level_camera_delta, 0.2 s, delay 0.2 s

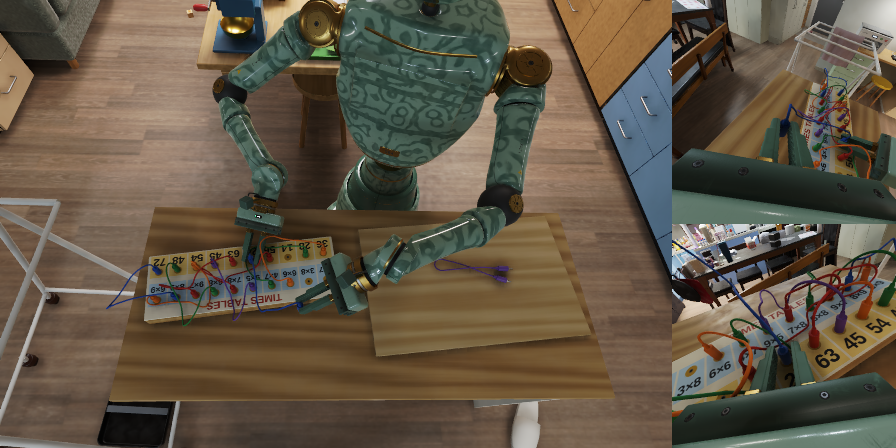R -174 914 371, -21 44 -87, -97 1 23, 20. L -31 771 215, -82 50 -28, -33 0 95, 13. Base. Camera 1849, 4 89 46, 100 -4 0

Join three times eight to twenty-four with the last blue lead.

R501498500501500500504 L499501499500500500487 B500500500
